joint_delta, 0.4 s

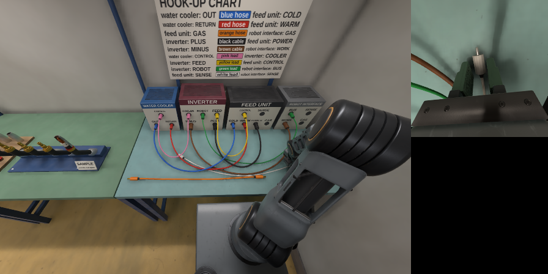R joints 39 16 131 -45 18 75, 344 -284 25, 12 -38 -92, -96 -29 0, 26. Torso joints 405. Base. Camera 17 164 628, 65 -2 -76, -3 -100 0

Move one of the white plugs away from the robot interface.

R500510501475492527474 B500500500
